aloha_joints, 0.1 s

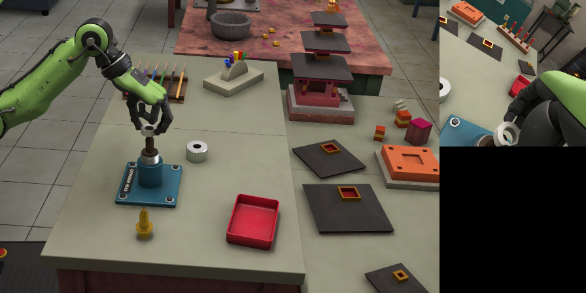R joints 7 10 127 -98 17, 468 -216 163, 0 0 -100, 97 -25 0, 28, tips 15 25 124, 24 68 126, 7 68 125, -10 41 57. Torso joints 820. Base. Camera 518 -1207 749, 9 84 -54, 100 -7 6
[0.116, 0.176, 2.221, -1.713, 0.291, 0.29, 0.015, 0.025, 0.124, 0.024, 0.068, 0.126, 0.007, 0.068, 0.125, -0.010, 0.041, 0.057, 0.820, 0.000, 0.000, 0.000]

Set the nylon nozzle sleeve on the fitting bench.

[0.150, 0.175, 2.212, -1.739, 0.292, 0.14, 0.016, 0.036, 0.122, 0.023, 0.062, 0.124, 0.006, 0.062, 0.123, -0.010, 0.041, 0.057, 0.820, 0.000, 0.000, 0.000]
